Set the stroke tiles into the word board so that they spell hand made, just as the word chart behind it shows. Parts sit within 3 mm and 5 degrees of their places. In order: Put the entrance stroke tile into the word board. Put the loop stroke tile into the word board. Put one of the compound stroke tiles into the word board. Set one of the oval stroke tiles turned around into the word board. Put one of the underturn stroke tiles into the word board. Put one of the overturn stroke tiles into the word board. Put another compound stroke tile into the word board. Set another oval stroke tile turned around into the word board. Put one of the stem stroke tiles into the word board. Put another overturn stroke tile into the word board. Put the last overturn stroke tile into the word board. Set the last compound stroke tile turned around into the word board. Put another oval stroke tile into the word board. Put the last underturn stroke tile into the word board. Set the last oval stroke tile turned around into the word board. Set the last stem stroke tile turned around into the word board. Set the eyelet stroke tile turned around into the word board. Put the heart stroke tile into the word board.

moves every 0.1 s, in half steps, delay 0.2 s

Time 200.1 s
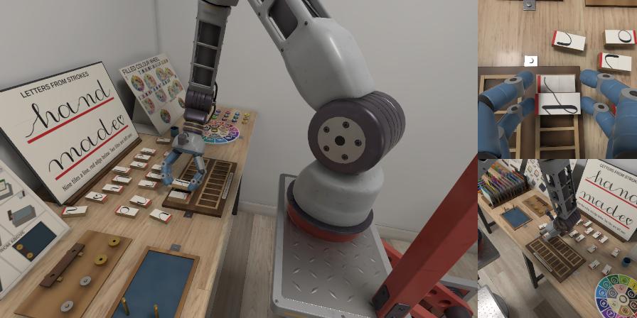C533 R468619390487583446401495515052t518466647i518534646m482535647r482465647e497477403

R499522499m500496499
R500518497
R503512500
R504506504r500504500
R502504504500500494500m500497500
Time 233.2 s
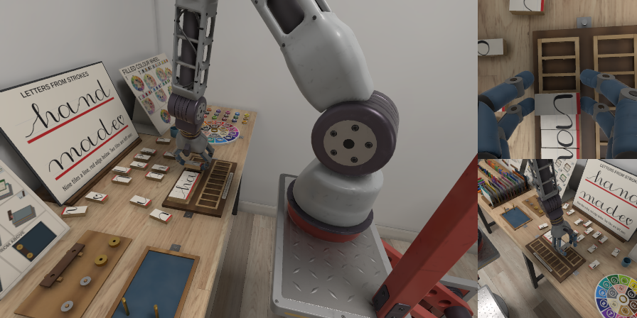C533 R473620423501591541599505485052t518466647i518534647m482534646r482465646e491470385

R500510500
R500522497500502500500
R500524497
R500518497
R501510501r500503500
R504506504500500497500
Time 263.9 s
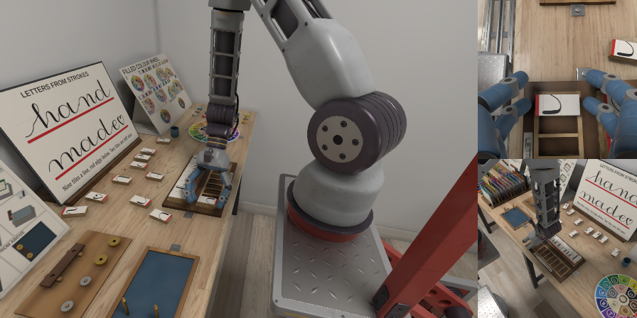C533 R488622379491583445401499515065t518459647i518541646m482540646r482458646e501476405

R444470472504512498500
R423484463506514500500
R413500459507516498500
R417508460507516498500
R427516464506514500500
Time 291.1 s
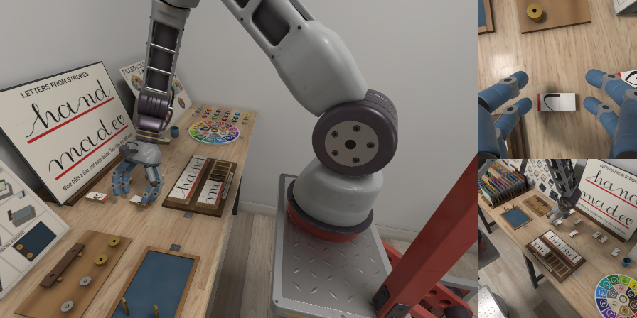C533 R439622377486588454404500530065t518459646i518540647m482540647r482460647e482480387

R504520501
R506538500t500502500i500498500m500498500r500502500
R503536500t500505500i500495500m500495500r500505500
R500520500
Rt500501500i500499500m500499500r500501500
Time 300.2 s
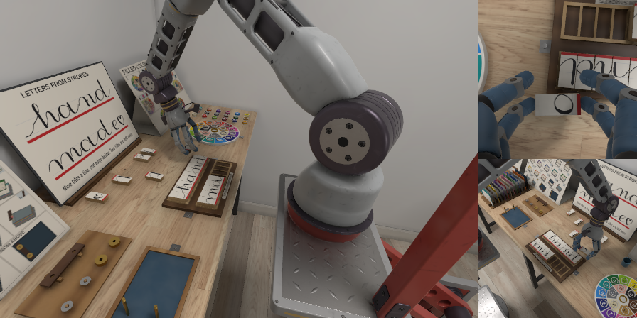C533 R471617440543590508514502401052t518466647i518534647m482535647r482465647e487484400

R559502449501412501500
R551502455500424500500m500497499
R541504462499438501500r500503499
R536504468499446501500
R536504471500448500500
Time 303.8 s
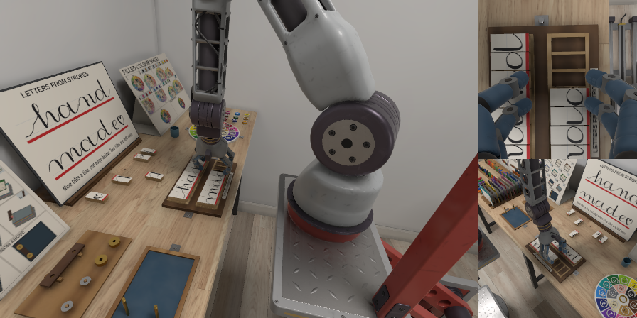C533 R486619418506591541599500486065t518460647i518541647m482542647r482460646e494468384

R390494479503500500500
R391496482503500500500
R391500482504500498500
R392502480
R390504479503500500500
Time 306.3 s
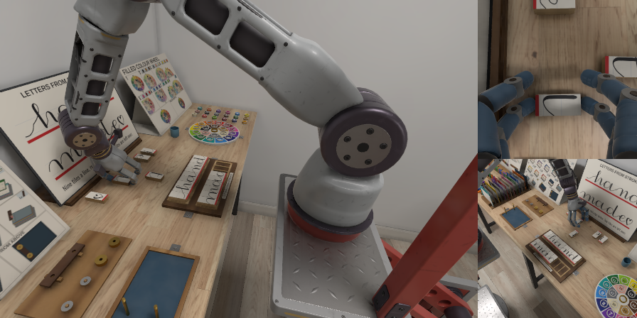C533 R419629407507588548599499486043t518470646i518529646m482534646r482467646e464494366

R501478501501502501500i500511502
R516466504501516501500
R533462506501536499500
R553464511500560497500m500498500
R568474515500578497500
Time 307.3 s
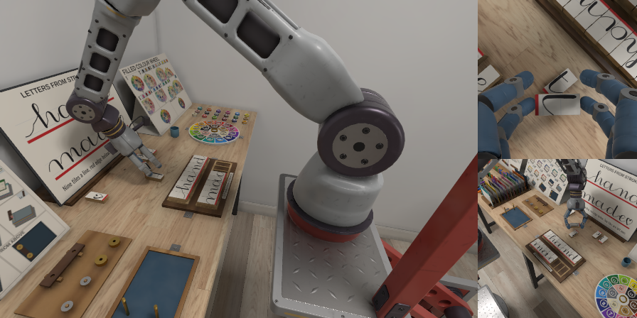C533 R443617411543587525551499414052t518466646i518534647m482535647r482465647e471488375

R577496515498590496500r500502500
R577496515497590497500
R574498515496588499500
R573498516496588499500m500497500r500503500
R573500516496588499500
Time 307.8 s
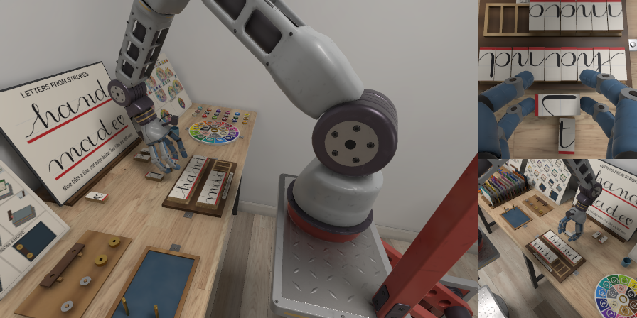C533 R463616413549585483471497404052t518466646i518534647m482535646r482465647e480486393

R573502516496588499500
R573504516496588499500
R571504518496588499500
R571504518497588500500r500503500
R567506516496580502500
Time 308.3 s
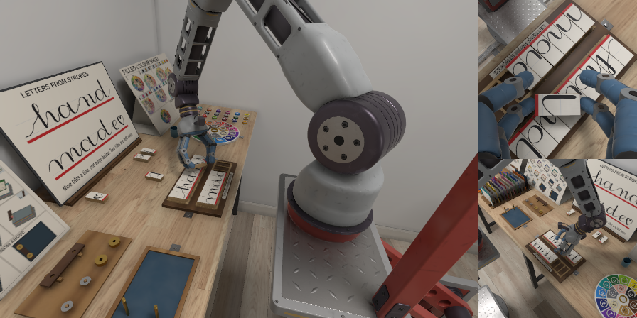C533 R481617416521584449410496457052t518466646i518534647m482534647r482465647e500482411

R557508515497570503500
R541510512499552501500r500504499
R529512508500534500500
R516510504500518500500
hold
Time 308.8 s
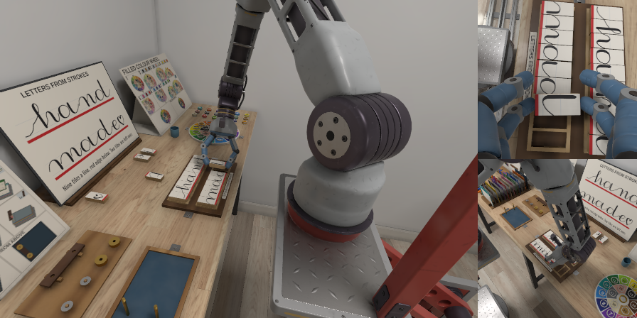C533 R494619419489583445401495512052t518466646i518534647m482535647r482466647e517480420

hold
hold
hold
R499510499
R499520499
R497522497m500496500
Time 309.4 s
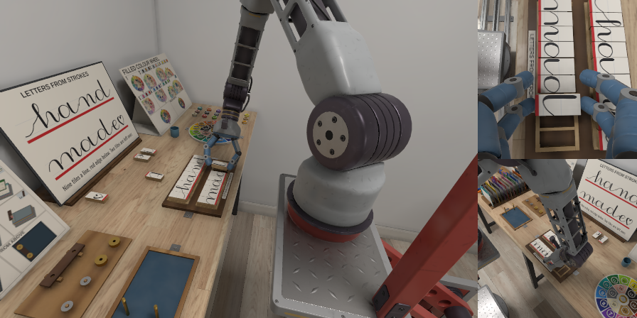C533 R494620419487583445401495515052t518466646i518534647m482535647r482466646e518480421

R500516497r500503500
R503510500
R506506503
R502506504500500494500r500504500
R497506503498500490500t500498500i500502500m500498499r500502500
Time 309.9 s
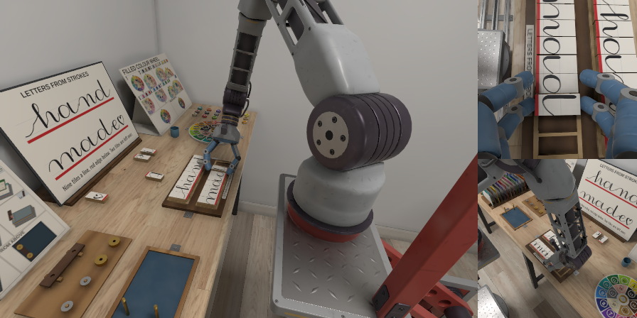C533 R495624419487583445401495515052t518466646i518534647m482534647r482465647e517483423

R496506499500500492500t500495500i500506500m500502499r500497500
R498506496t500494500i500507500m500504499r500495500
R498504496499500499500i500505500m500505500r500495500
Rm500505500r500495500
Rm500503500r500495500
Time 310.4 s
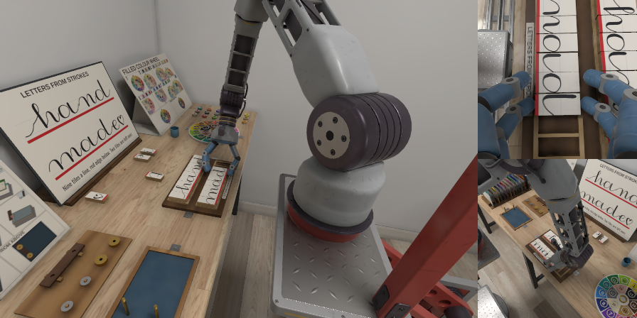C533 R494625419492583445401500515063t518460646i518540647m482538646r482462647e515484423

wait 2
Rr500497500
R500494500
R500480500
R489470503501500501500r500501500
R465466508
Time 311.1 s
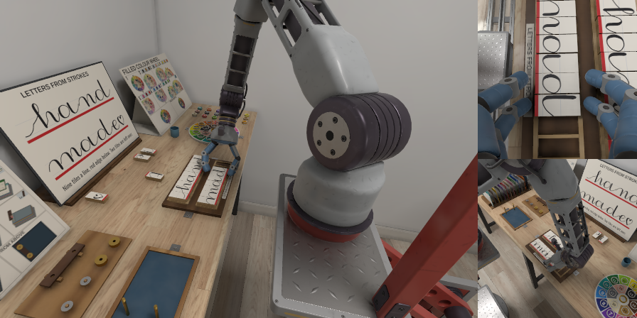C533 R494624419492583444401500515064t518460646i518540647m482541646r482458647e515483422

R435472513503500500500
R413478517
R399486520503500500500
R394492521503500500500
R394498521503500500500
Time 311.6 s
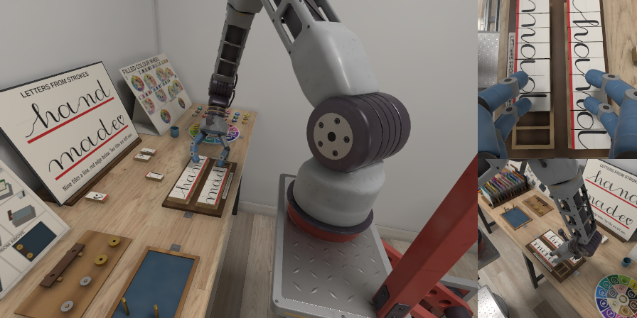C533 R479617422492584446401500515064t518460646i518540647m482541646r482459647e507482416

R394502521503500500500
R394504521504500501500
R396504520504500501500
R396506520504502501500
R394510521
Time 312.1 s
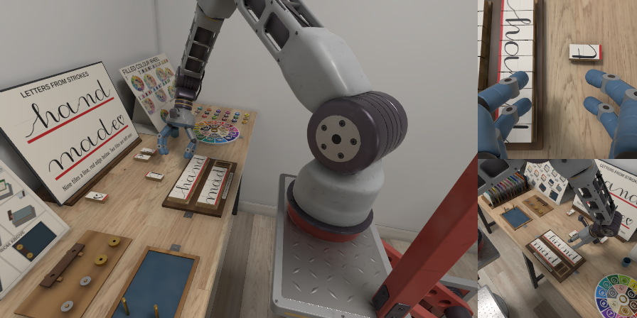C533 R451617428493586449401500514064t518460646i518540647m482541646r482459647e494491414

R403514518504500501500
R416516517
R437516512
R459516508
R479512505
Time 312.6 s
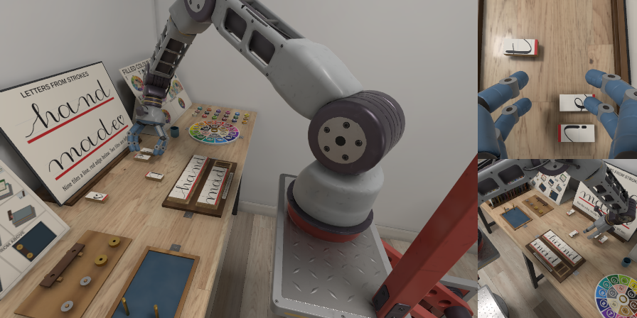C533 R426620433493587451401500514064t518460646i518540647m482541646r482459647e482506413

hold
hold
hold
hold
R501518501
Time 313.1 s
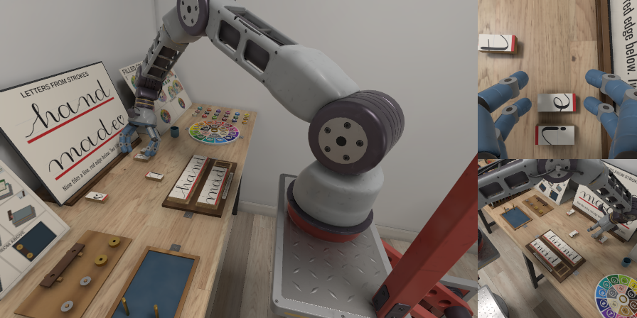C533 R422622434493587452401500514064t518460646i518540647m482541646r482459647e481509413

R503536500501502499500t500502500i500498500m500498500r500502500
R503536500t500505500i500495500m500495500r500505500
R501520499
R500510500t500504500i500496500m500495500r500505500
Rt500504499i500494499m500494499r500506499
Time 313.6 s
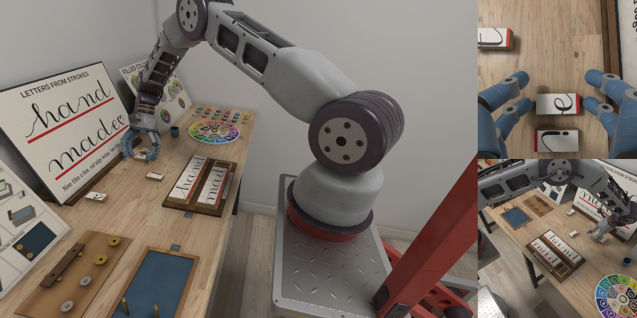C533 R422628434493587452401500515059t518463647i518538647m482538646r482461647e480513414

Rt500513498i500482497m500482497r500519497
R500498500t500521495i500471492m500471492r500530492
R500486500t500497501i500504501m500501501r500500501
R504474501500494500500
R520464499501478501500
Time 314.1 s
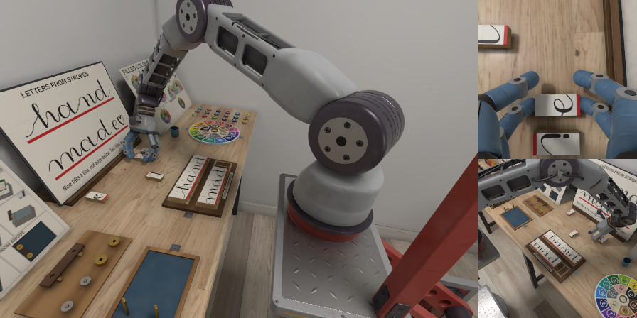C533 R422629434493587452401500515020t518480644i518516642m482533646r482467646e480512414

R538464495500456500500
R556466493501434499500
R569476494503420497500
R575480494504412498500m500499500r500502499
R576486495504410498500
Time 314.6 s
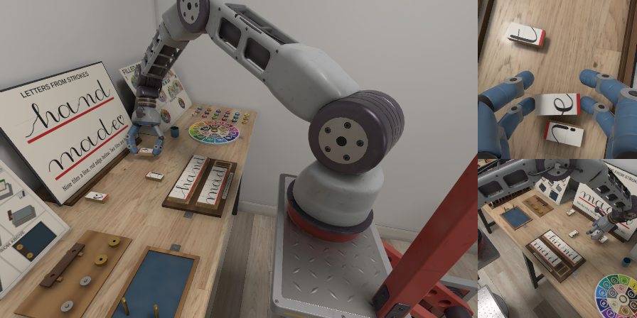C533 R432620433510588454402500478052t518466647i518534647m482535647r482465647e481506411

R576490495504410498500
R576492495504410498500m500498500
R576494495504410498500
R575496496503410500500
R574498498503410500500m500498499r500502500
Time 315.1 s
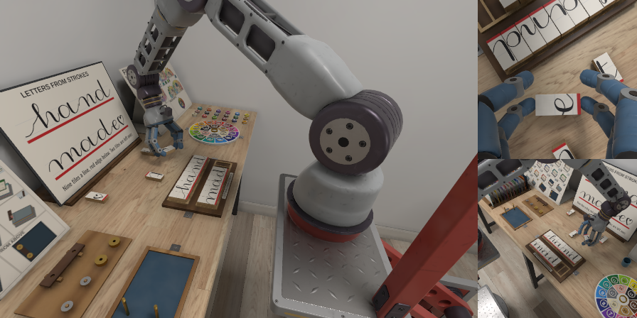C533 R453617432539589478449501414052t518466647i518534647m482535647r482465646e482493403

R572498499504410501500m500497499
R571500498504410501500
R571500498501410501500
R568502498501412501500
R566502500501416501500r500503500
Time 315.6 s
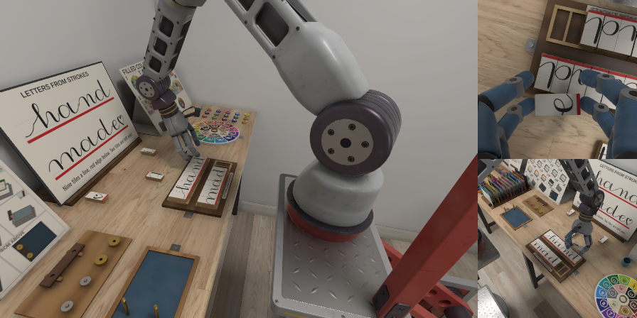C533 R473616433541590515529503404052t518466647i518534647m482535646r482465647e489478394

R557504498501428501500
R547504497500440503500
R541504497499446501500
R540504499500448500500
R535506498500450500500
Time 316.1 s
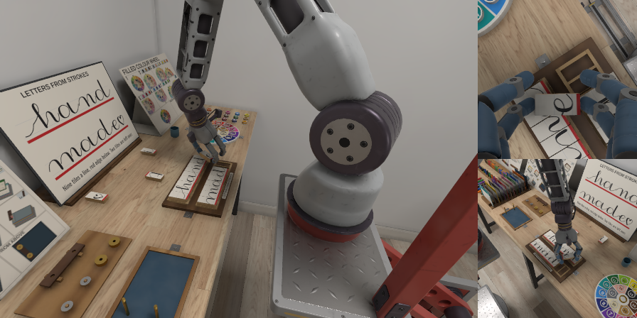C533 R487617433520591536582504443052t518466647i518534647m482535646r482465647e498469393

R534508499500452500500m500497500r500503499
R528508499500462500500
R518510498499472501500
R508506500r500503500
R503502500501496501500
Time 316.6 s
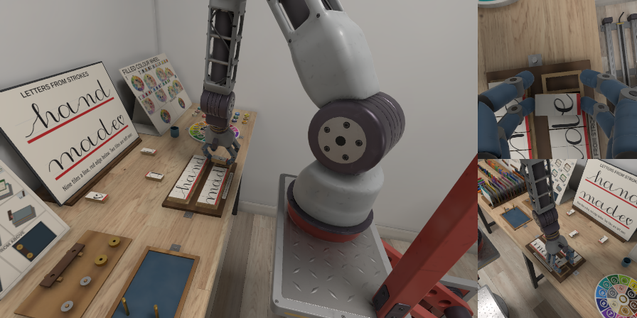C533 R496619433504591541598504480052t518466647i518534647m482535647r482465646e503468397

R500500500
Rr500504500
R499502501
R500510500500498500500
R500520497m500496500
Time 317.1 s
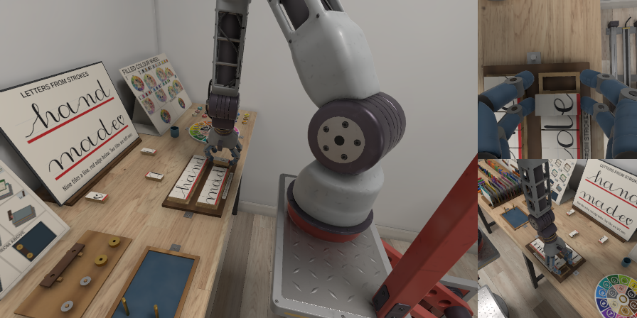C533 R496620433502591541599505484052t518466647i518534647m482535647r482466647e504469398

R501522496
R500518497
R501510501
R504506504m500496499
R503504503500500494500r500504499
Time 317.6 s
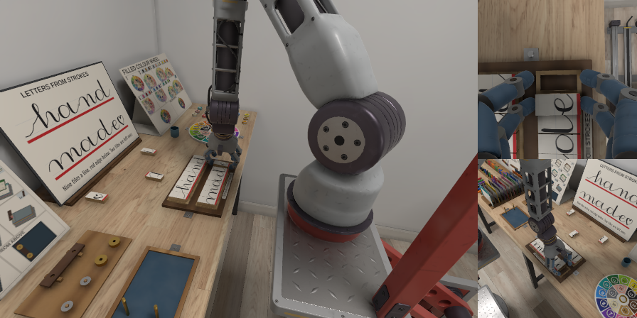C533 R496624432501591541599505485052t518466647i518534647m482535647r482466647e501473401

R499506501498500490500t500498500i500502500m500498499r500502499
R496506499497500492500t500495500i500505500m500503500r500499499
R497506497m500503500r500498499
Rm500503500r500497500
Rm500503500r500497500
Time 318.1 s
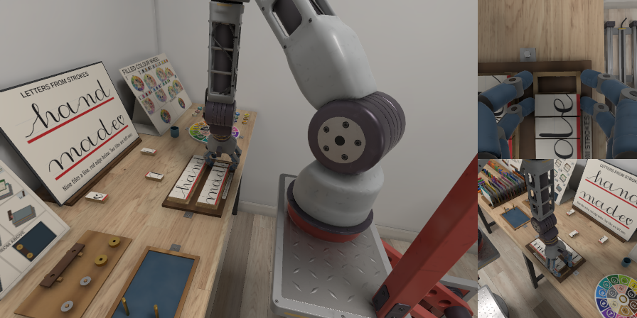C533 R496626433506592540599500485057t518463647i518537647m482535646r482464646e499474401

Rm500503500
hold
R500498500
R500486500m500502500
R497474497m500501500
R477468487503500500500
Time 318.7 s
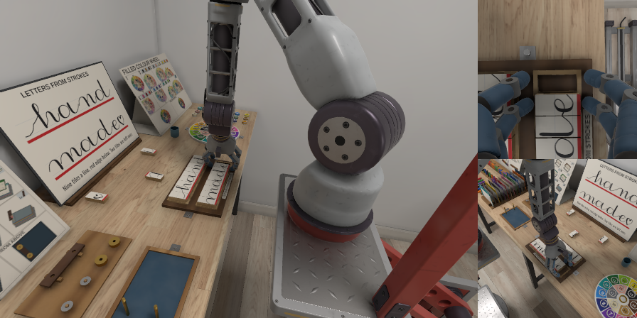C533 R496625432506592540599500485061t518461647i518539647m482539646r482461646e499473400

R453472474
R428476462
R414482454
R405488449503500500500
R404494448
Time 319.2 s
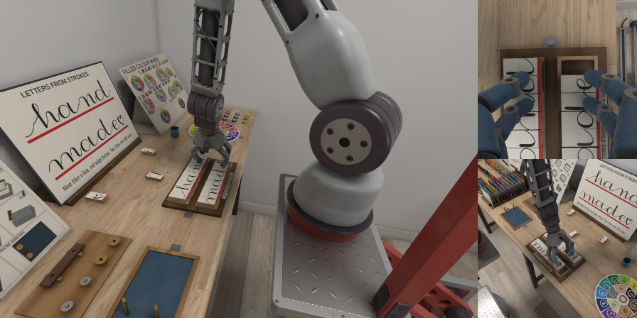C533 R482618425506591541599500485061t518461647i518539647m482540646r482461646e495468387

R404496448503500500500
R404498448
R405500446503500500500
R407502447
R405502449503502500500
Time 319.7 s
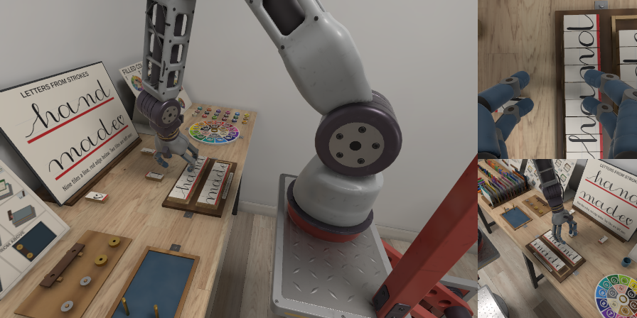C533 R457617411507590544599500485061t518461647i518539647m482540646r482461646e483472372

R405504449
R404506448503500500500
R405506449
R405508449
R408510449501500501500
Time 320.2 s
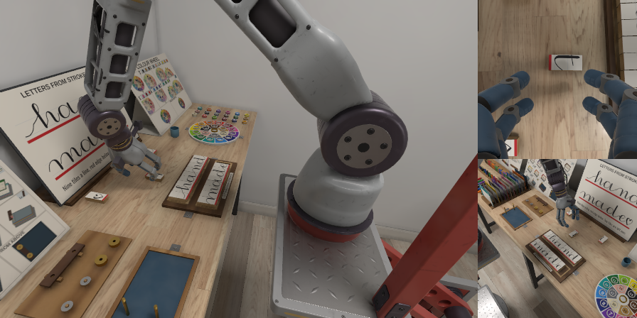C533 R431618397508588546599499484061t518461647i518539647m482540646r482461646e473480360

R418512456503500500500
R432512464503500500500
R451512476
R468512484
R486508492
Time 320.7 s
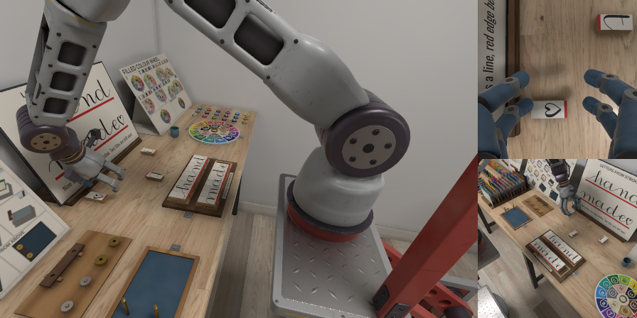C533 R412621387508588548599499484061t518461647i518539647m482540646r482461646e464491352

hold
hold
hold
R503520500
R504538498t500502500i500498500m500498500r500502500
R503538500t500505500i500496500m500495500r500504500
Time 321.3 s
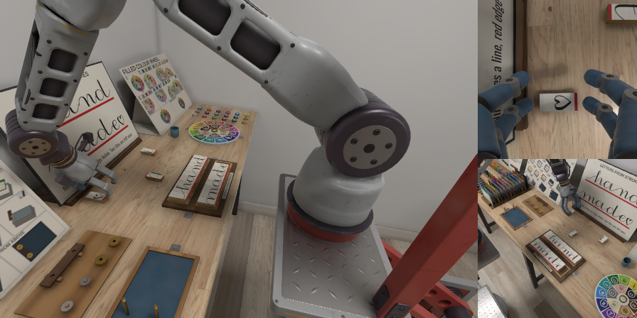C533 R410622386508588548599500484061t518461647i518539647m482540646r482461646e463493352

R500520500
R500510500t500509499i500487498m500487499r500513499
Rt500501500i500499500m500499500r500501500
Ri500501500m500499500r500500501
R500498500
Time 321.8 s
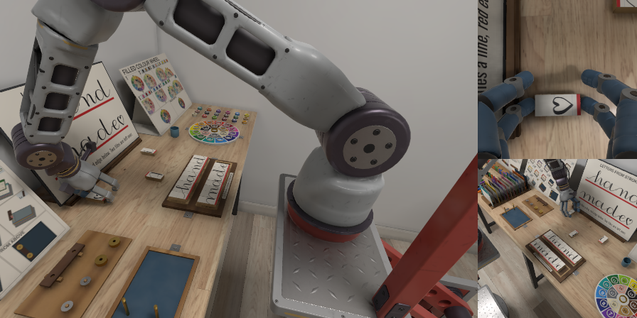C533 R410629385508588548599499484046t518468646i518531646m482535646r482466646e461497352

R500488500
R504474504
R523464513m500499501r500502500
R545462528499500501500
R569466543m500498500
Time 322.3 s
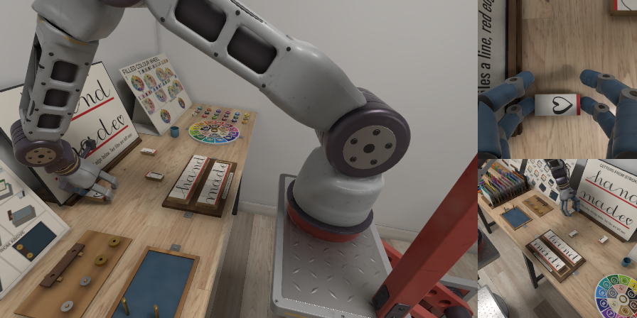C533 R411625386508588548599500484052t518466647i518534646m482535646r482464647e463493352

R585474553499500501500r500502499
R594480558499500501500
R595486560499500501500m500498500
R598490559499500501500
R598492559497500500500r500502500
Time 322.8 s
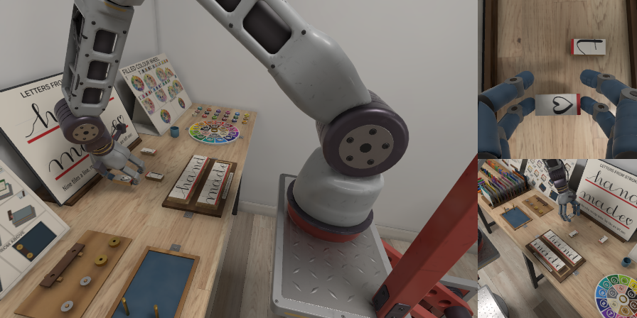C533 R432618399506588546599501484052t518466647i518534646m482535647r482465647e474478362

R597494561497500500500m500497500
R597496561499500501500m500497499
R598498559499500501500r500503500
R598500559499500501500
R597502561499500501500
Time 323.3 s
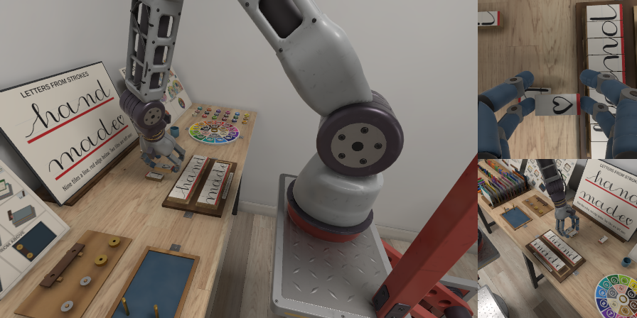C533 R458616414504590544599503485052t518466647i518534646m482534647r482465647e486470376

R597504561499500501500
R597504561499500501500
R594506558499500501500
R584508551499500501500m500497500
R569510543499500501500r500504499
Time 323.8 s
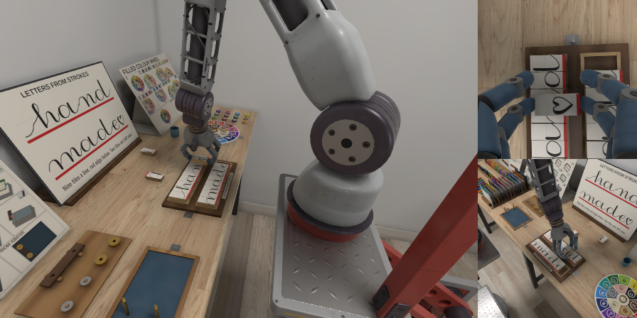C533 R483617430502591542599504485052t518466647i518534646m482535646r482465647e500468392

R550512531
R532512519
R514506508
R504502504
hold
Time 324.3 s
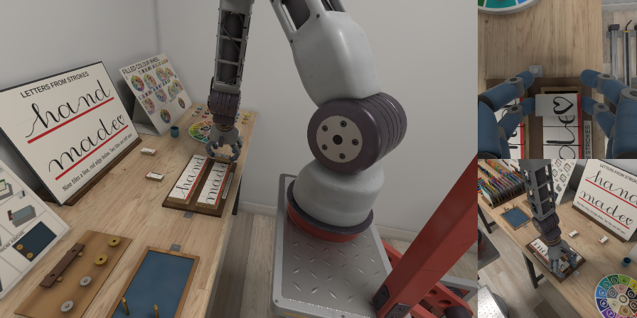C533 R497620439501591541599505485052t518466647i518534646m482535647r482466646e506469401

Rm500496499
Rr500503500
R497510500
R497520500
R497524500m500496500
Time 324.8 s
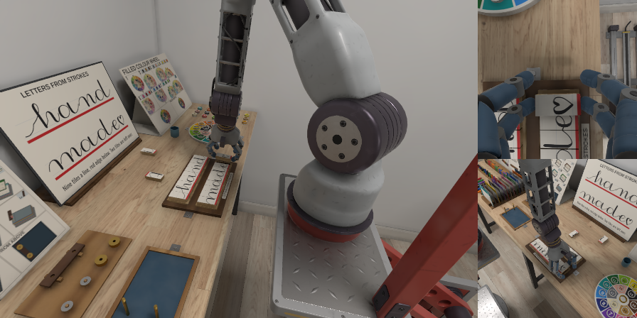C533 R498620439502591542599505485052t518466647i518534646m482535646r482466646e506470402

R500518500
R503512500
R506506503499500499500
R502504504498500493500
R496506502498500490500t500498500i500502500m500498500r500502500
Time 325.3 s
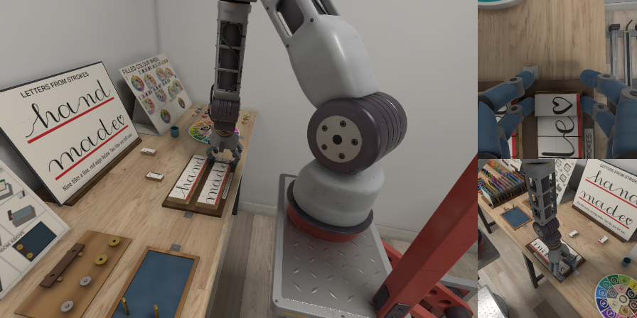C533 R498625439502591541599505485052t518466647i518534646m482534647r482465647e504474405

R497506497498500493500t500495500i500505500m500503500r500499500
R497506497t500493500i500507500m500505500r500496500
Rt500495500m500506500r500495500
Rm500506500r500495500
R501502499m500505500r500496500
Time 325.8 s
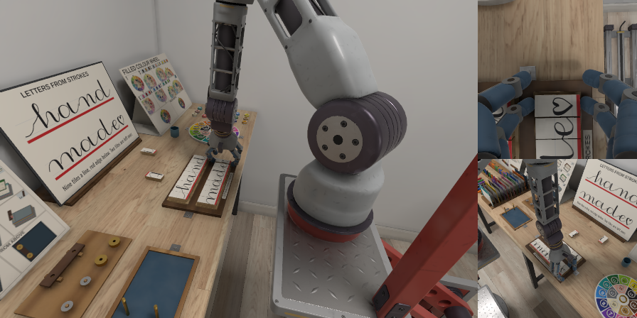C533 R497626439506591540599500485062t518461647i518539646m482537646r482463647e502475404

Rm500505500r500496500
R500500500
R500488500m500504500
R500472500t500498500i500501500m500504500r500498500
R498452496t500495500i500505500m500504500r500496500
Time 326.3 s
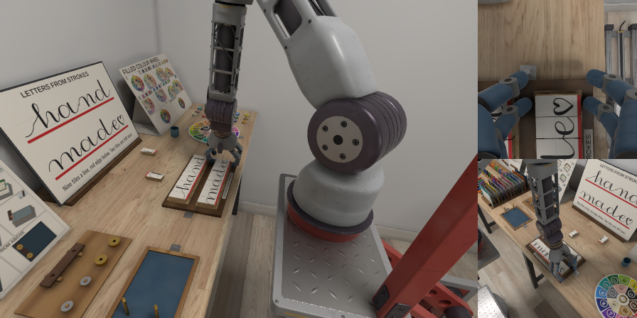C533 R497626439507591540599500485065t518459647i518541646m482542646r482458647e502474404

R494438489503500500500t500492500i500508500m500506500r500493500
R485422475504500498500t500490500i500511500m500508500r500490500
R478412460506500500500t500489500i500512500m500510500r500489500
R472408451507500498500t500489500i500512500m500511500r500489500
R473412450507500498500t500489500i500511500m500511500r500489500
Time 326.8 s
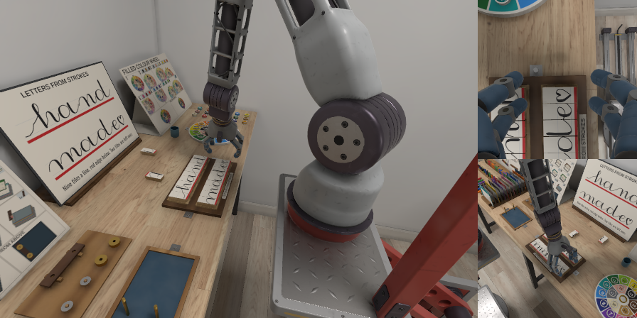C533 R495610435507590542599500485084t518450647i518550646m482550646r482450647e510460389

R475422457506500500500m500508500
R482432467504500498500
R490450479
R495466490
R497484497
